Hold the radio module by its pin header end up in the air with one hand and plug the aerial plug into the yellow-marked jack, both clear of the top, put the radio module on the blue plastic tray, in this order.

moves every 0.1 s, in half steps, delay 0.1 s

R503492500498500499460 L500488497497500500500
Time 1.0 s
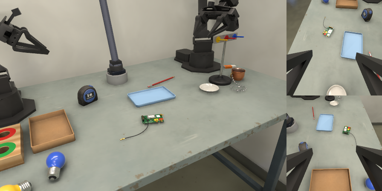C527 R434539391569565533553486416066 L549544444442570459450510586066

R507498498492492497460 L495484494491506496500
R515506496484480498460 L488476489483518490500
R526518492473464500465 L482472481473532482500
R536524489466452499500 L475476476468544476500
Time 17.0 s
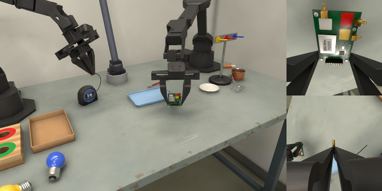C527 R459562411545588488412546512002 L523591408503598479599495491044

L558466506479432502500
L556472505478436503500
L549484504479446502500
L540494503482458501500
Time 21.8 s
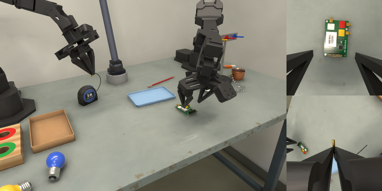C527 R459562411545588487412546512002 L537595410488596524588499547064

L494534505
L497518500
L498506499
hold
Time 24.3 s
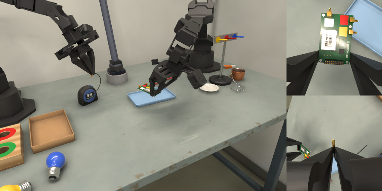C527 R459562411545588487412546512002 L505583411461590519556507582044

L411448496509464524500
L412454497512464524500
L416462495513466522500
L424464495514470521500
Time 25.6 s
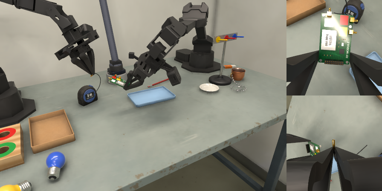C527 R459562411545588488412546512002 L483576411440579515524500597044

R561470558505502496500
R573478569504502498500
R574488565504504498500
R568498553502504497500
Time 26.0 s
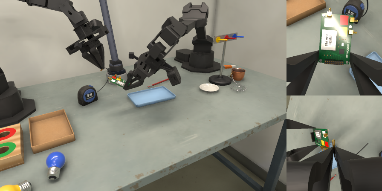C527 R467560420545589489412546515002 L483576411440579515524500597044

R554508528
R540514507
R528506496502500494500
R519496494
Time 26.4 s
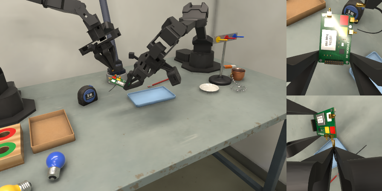C527 R474564425544589489412545516002 L483576411440579515524500597044

hold
hold
hold
hold
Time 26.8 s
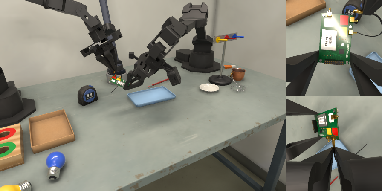C527 R475565424545589490413546517002 L483576411440579515524500597044

hold
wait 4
R522492511500496493500
R536496519502492491500
R542500521500490490500
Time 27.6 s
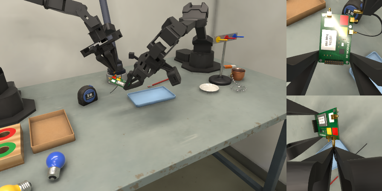C527 R475565424545589490413546517002 L483576411440579515524500597044

R541498515501490488500
R531494508502494491500
R524488505
hold
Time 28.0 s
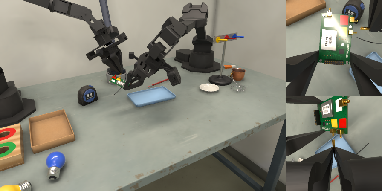C527 R480567426547588492413548512002 L483576411440579515524500597044

hold
hold
R508482506505502494500 L498470506499502504500
R504480511506502495500 L498464513501504506500
R504480511506502495500 L499462514501506506500
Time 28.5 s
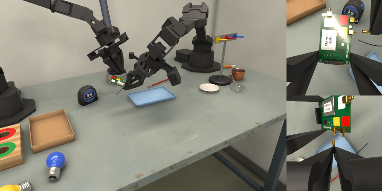C527 R481567427547588493413548512002 L483576412440579515524500597044

hold
hold
hold
hold
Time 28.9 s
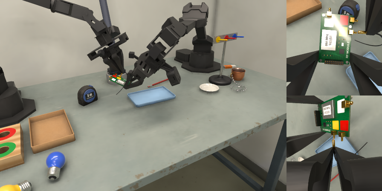C527 R481568427547588494413548514002 L483576414440578519526497596044

R504480501506504495500 L500464497498496503500
R504480498509506494500 L500464497498494503500
R505480496509506494500
hold
L501464496495498504500
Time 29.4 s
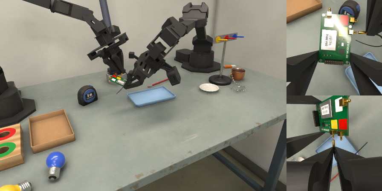C527 R480568427547588496413547517002 L483576414440578519524495597044

R506480499502502494500
hold
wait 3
R506480499501498496500
R504480498501496496500
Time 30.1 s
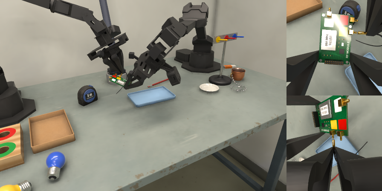C527 R480568427547588496413547518002 L483576414440578519524495597044

R505480496
R505480496502496494500
R505480496
hold
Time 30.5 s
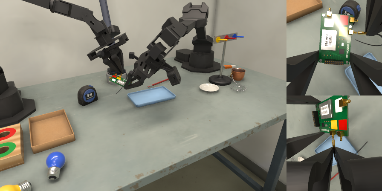C527 R480568427546589497413546516002 L483576413440578519524495597044

L498462496
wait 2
R503480492499502494500 L494462501492502504500
R504480488 L492464504492504504500
R503482482498504496500 L490464507492506504500
R503482480 L487464510
R504482478
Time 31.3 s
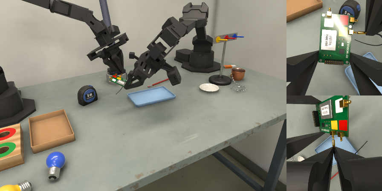C527 R480568427547588498413546516002 L483576413440578519524495597044

hold
L487462510
hold
hold
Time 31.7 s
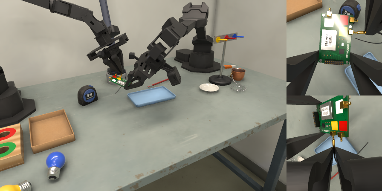C527 R480568427546589498413546516002 L483576414440578519524495597044

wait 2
R506480489499502494500 L492460504492504504500
R505480496502500494500 L497458498492502504500
R506480499 L498458496492500504500
hold
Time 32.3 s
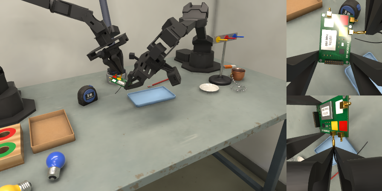C527 R480568427546589498413546515002 L483577414440578519524495597044

hold
L500460497499494502500
L502462501503490500500
L503462502507486498500
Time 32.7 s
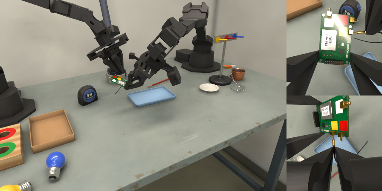C527 R480568427546589498413546515002 L484577414441578519522493597044

L503464502507486498500
L503462502506490499500
L502462501
hold
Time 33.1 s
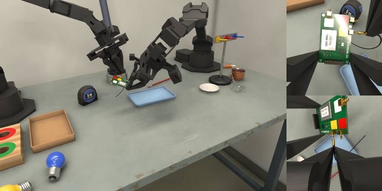C527 R480568427546589498413546515002 L484577414442579520514485598044

hold
hold
hold
hold
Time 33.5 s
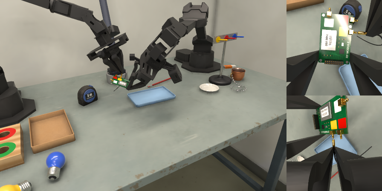C527 R480568427546589498413546515002 L485577415442579521514484598044

hold
hold
hold
hold
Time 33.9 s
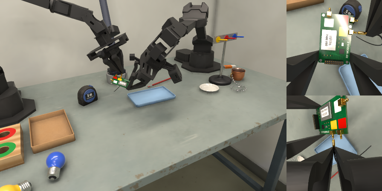C527 R480568427546589498413546515002 L485577415442579521514484598044

hold
hold
hold
hold
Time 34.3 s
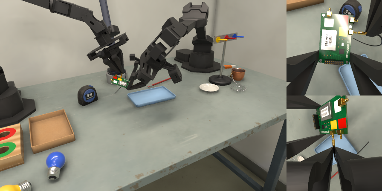C527 R480568427546589498413546515002 L485577415442579521514484598044

hold
hold
R504482491499502494500 L493460500492502504500
R504482485499504494500 L488460503491504506500
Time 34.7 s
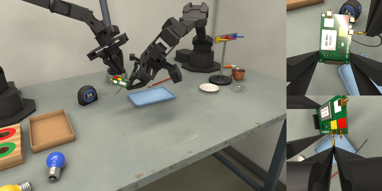C527 R480568427546589498413546515002 L485577415442579521514484598044

R504484481 L485460506491506506500
R504484478498506496500 L483460510
L482460511492508507500
hold
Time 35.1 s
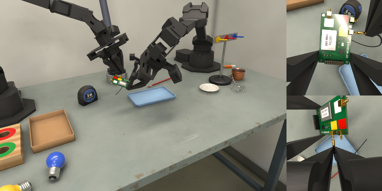C527 R480568427546589498413546516002 L485577415442579521514485598044

L482460511
hold
hold
hold
R502486467498506496500 L474460518492512507500
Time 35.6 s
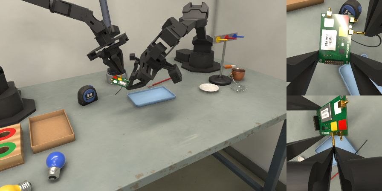C527 R480568427546589498413546516002 L485577415442579521515485598044

R502488454497510498500 L467458528491516508500
R500490440496512499500 L458458536491520508500
R499492427496516499500 L451458546491524508500
R498494416494518501500 L444456555491528508500
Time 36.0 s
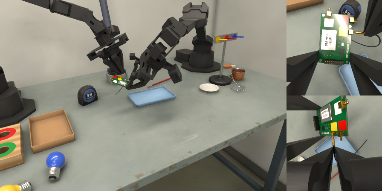C527 R480568427546589498413546516002 L484577415442579521515485598044

R498494406493520500500 L437456565491532508500
R495496399 L431456569491534508500
R496496392492522501500 L426456572490534510500
L426456572490534510500
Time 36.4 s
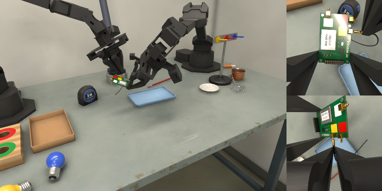C527 R480568427546589498413546516002 L485577415443579522516485597044

hold
L426454572490534510500
hold
hold
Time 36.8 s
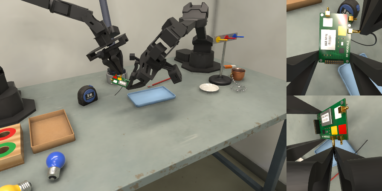C527 R480568426546589497412546516002 L485577415442579522517485597044

hold
R501490418494516498500 L443454557491524508500
R503486442496510495500 L457456541491516508500
R505482469499506494500 L476456519491506506500
R505480496502500494500 L495454496491498506500
R507476518503496492500 L510456480492490504500
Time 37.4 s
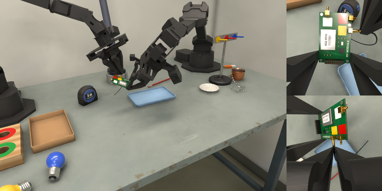C527 R480568426546589497412546515002 L485577416442579522516484597044

R507474535504492491500 L521456468492484504500
R506472539 L524456468
R506474539 L521456471
R505476524503496492500 L511456486493492502500
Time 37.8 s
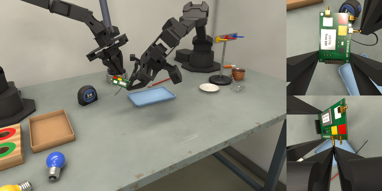C527 R480568425546589498412546516002 L485577415442579521515485598044

R504478508502500494500 L500456497492498504500
R505478504 L496454499
L496454499492500504500
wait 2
R505478504500500493512
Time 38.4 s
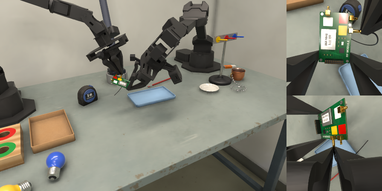C527 R480568426546589498412546516002 L485577415442579521515485598044

hold
hold
R504478501
R502474501
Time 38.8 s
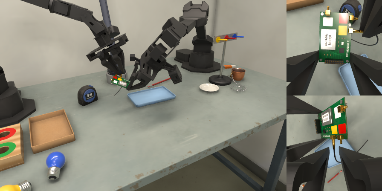C527 R480568426546589498413546516014 L485577415442579521514485598044

R490448507
R470420510
R441398506
R419394495 L499456502493498502500
R409406485 L509460514496492495500
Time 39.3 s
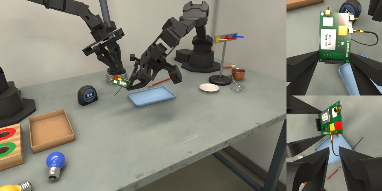C527 R476562427546589498413546516014 L485577415442579521514485598044

R410424480501500498500 L523464530499482484500
R422440481501500498500 L532464544500476477500
R436452485 L539466551496472475500
R459466492 L544472558493470472500
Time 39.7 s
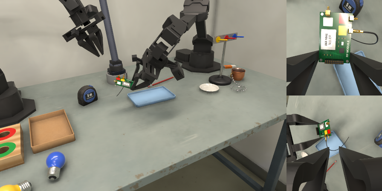C527 R462550424547588498413547515014 L488578419447583519505480598044

L551476563490470470500
L555480566485470469500
L557482570481472471500
L561488573478474473500
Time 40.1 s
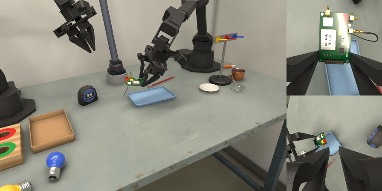C527 R458547424547588498413546515014 L496580429461591511484482597044

L562494574474476475500
L557508567476480479500
L544520555479486484500
L528530536
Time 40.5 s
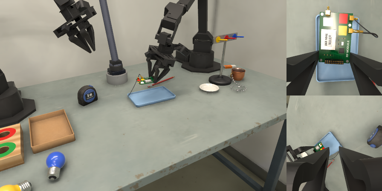C527 R458547424547588498413546515014 L507583441476597497467495594044

L512530517492498497500
L504514505
hold
hold
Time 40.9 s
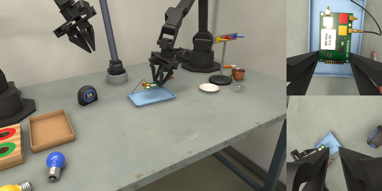C527 R458547424547588498413546515014 L510590446481598493464500593044

hold
L498512496497502500500
L498532493496502499500
L498548493
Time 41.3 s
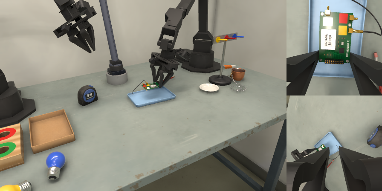C527 R458547424547588498413546515014 L510591445481598492464500593044

L499550494
L497542498
L496532499
L496518499
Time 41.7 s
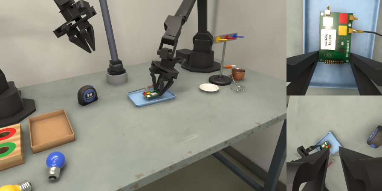C527 R458547424547588498413546515014 L511599445481598491465501594044

hold
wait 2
L497494500
L497490498499500502515
L497488498
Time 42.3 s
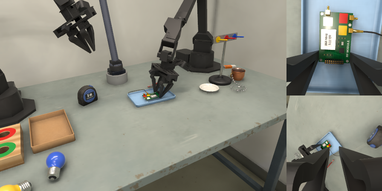C527 R458547424547588498413546515014 L511601444481598491465502594044

hold
hold
L496484495
L498464493496500502500
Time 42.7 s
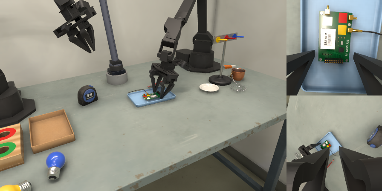C527 R458547424547588498413546515014 L511601445481598491465502594059

L497436490493500502500
L498398489489498504500
L498366486
L503356490
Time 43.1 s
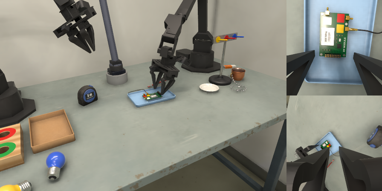C527 R458547424547588498413546515014 L511595445482598492465502594059

L505362494491500506500
L508374496
L507390498
L504416495
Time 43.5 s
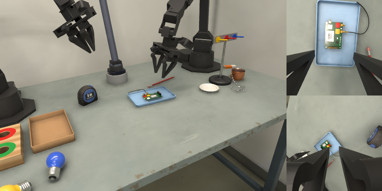C527 R458547424547589498413546515014 L512578446481598490465502594059

hold
hold
L499466492
hold
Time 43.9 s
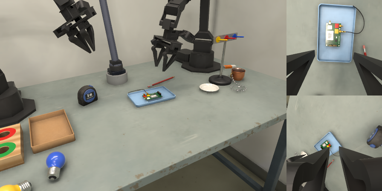C527 R458547424547589498413546515014 L513573446481598491465502594059

hold
hold
hold
hold
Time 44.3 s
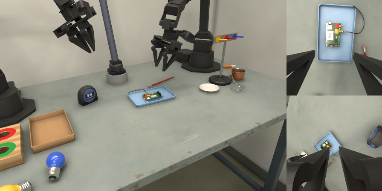C527 R458547424546589498413546515014 L513573446481598491465502594059

hold
hold
